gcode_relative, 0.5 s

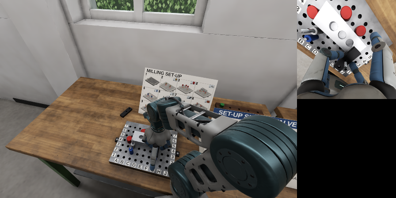R 340 225 945, 1 0 -100, 2 -100 0, 30, tips 0 -24 157, 97 0 156, 0 25 157, -98 0 156. Base. Head 14 43. Camera 20 184 1553, 71 18 -68, 25 -97 0

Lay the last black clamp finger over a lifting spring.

G91 G1 X0.1 Y0.1 Z0.8 A0.0 B0.0 C0.0 S34.3
M100 (thumb) 0.0 -3.4 0.2
M100 (index) 24.3 0.0 -16.0
M100 (ring) -24.7 0.0 -16.4
